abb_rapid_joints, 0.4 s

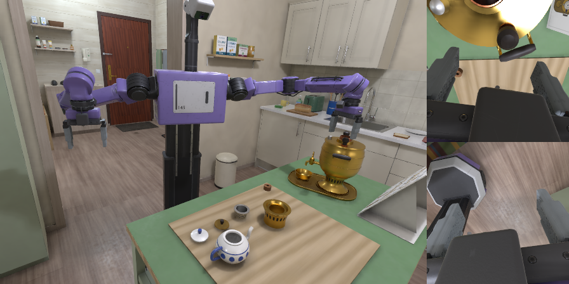R joints 141 114 56 132 -35 -148 83, 320 -430 284, 0 0 -100, 0 -100 0, 94. L joints 137 81 49 77 -44 -119 129, 457 594 318, 0 0 -100, 100 9 0, 94. Torso joints 836. Base. Camera 1149 -284 578, -88 34 -34, 34 94 6
T_ROB_R: MoveAbsJ [141.4,114.4,55.5,131.6,-35.0,-148.4,82.7], vmax, fine, tool0;
T_ROB_R: g_MoveTo 94.0;
T_ROB_L: MoveAbsJ [136.6,81.0,48.8,76.8,-44.3,-119.1,129.2], vmax, fine, tool0;
T_ROB_L: g_MoveTo 94.0;
Set_torso [835.9];
Set_base [0.0,0.0,0.0];

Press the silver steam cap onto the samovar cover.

T_ROB_L: MoveAbsJ [132.3,75.2,45.0,73.8,-44.8,-108.4,145.2], vmax, fine, tool0;
